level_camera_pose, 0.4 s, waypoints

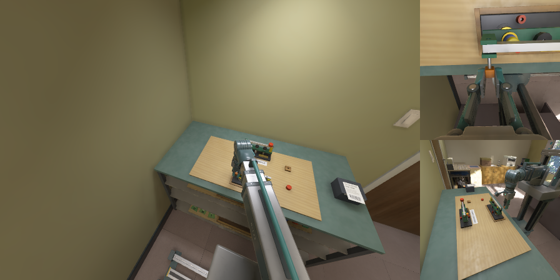R 154 712 464, 0 100 -1, 93 0 -36, 14. Base. Camera 844, 0 69 73, 100 0 0
R539678366500600499593500464014 B500500500

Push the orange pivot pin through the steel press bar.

R539678367501600500593499464000
